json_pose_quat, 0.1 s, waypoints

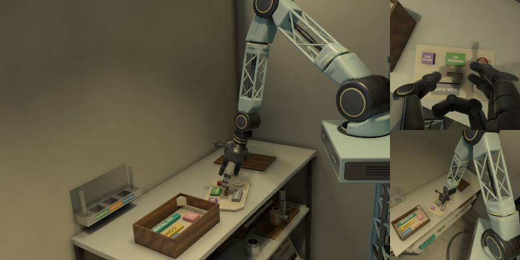R 537 -288 89, 35 -5 -94, -8 -100 2, 61, tips 0 -43 176, 30 41 178, 0 41 178, -30 -25 119. Camera 395 1313 838, 16 -94 -31, -99 -14 -6
{"arm": {"position": [0.537, -0.288, 0.089], "rotation": [0.017, 0.983, -0.038, 0.176], "gripper": 0.061, "thumb": [0.000, -0.043, 0.176], "index": [0.030, 0.041, 0.178], "middle": [0.000, 0.041, 0.178], "ring": [-0.030, -0.025, 0.119]}}

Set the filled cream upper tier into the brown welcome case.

{"arm": {"position": [0.538, -0.289, 0.078], "rotation": [0.021, 0.983, -0.050, 0.173], "middle": [0.000, 0.041, 0.179], "ring": [-0.030, -0.025, 0.120]}}
